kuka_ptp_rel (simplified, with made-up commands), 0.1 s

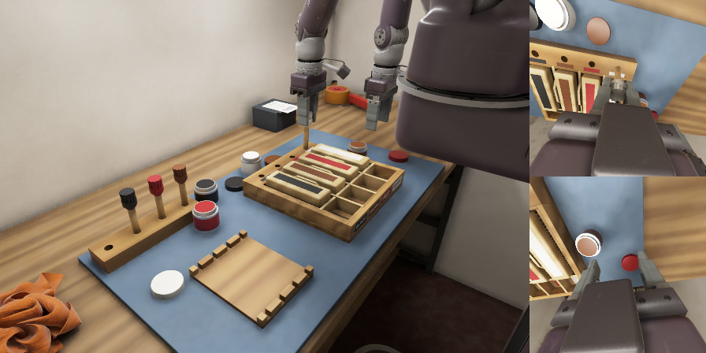R joints 25 36 42 99 -1 3 -24, 342 -319 918, 1 0 -100, 0 -100 0, 70. L joints -40 72 12 48 0 49 41, 473 -162 943, 0 0 -100, 1 -100 0, 27. Torso joints 862. Base. Camera -7 579 1276, 56 -66 -50, -77 -64 -2

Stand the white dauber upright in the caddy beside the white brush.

L: PTP_REL {A1 0.09, A2 0.62, A3 0.00, A4 -0.35, A5 0.00, A6 -0.27, A7 -0.09}
L: GRIP(17.0)
